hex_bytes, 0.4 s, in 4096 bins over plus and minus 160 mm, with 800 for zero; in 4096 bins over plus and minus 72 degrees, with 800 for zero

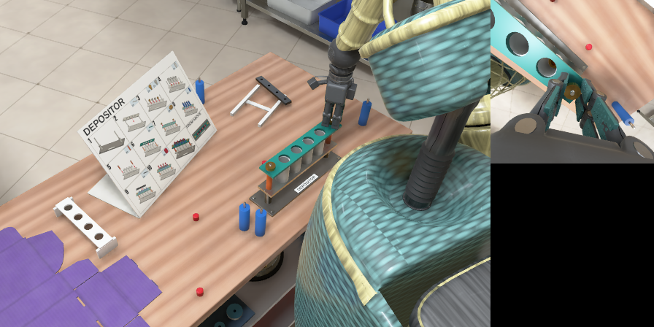R 272 944 1095, 0 100 0, 34 0 94, 24. Base. Camera 1106, 1 72 69, 100 -2 0

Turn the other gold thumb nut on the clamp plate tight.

7F47FA8017FE7FE8B5FEF800800800
